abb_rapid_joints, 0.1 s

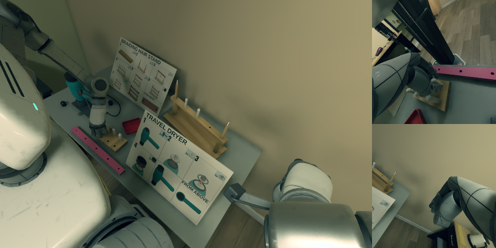R joints 149 126 -104 140 -91 84 -140, 367 -360 481, 23 -10 -97, 97 2 23, 0, tips 23 48 87, 19 51 134, 6 47 80, -10 43 71. L joints 67 87 -118 115 -56 49 53, 292 344 63, 0 -1 -100, 71 71 -1, 13, tips 16 -35 134, 26 -66 135, 7 -63 135, -11 -43 71. Torso joints 731. Base. Camera 102 -264 861, 52 34 -78, 66 -75 11
T_ROB_R: MoveAbsJ [149.3,126.4,-104.4,140.0,-90.6,84.3,-140.0], vmax, fine, tool0;
T_ROB_R: g_MoveTo 0.0;
T_ROB_R: Set_thumb [22.5,47.9,86.7];
T_ROB_R: Set_index [19.0,51.3,134.4];
T_ROB_R: Set_middle [6.4,47.1,80.4];
T_ROB_R: Set_ring [-10.5,43.4,71.1];
T_ROB_L: MoveAbsJ [67.3,87.1,-117.6,114.8,-55.9,48.8,52.9], vmax, fine, tool0;
T_ROB_L: g_MoveTo 13.4;
T_ROB_L: Set_thumb [16.0,-35.2,134.1];
T_ROB_L: Set_index [25.5,-66.4,135.0];
T_ROB_L: Set_middle [6.9,-63.2,135.1];
T_ROB_L: Set_ring [-10.7,-43.4,70.9];
Set_torso [730.9];
Set_base [0.0,0.0,0.0];

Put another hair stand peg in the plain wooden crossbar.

T_ROB_R: Set_thumb [22.9,48.1,87.0];
T_ROB_R: Set_index [18.9,51.2,134.7];
T_ROB_R: Set_middle [6.3,47.0,80.3];
T_ROB_R: Set_ring [-10.6,43.2,71.6];
T_ROB_L: g_MoveTo 6.1;
T_ROB_L: Set_thumb [16.9,-38.2,134.1];
T_ROB_L: Set_index [25.5,-62.3,135.0];
T_ROB_L: Set_middle [6.9,-58.7,135.0];
T_ROB_L: Set_ring [-10.7,-43.5,70.6];
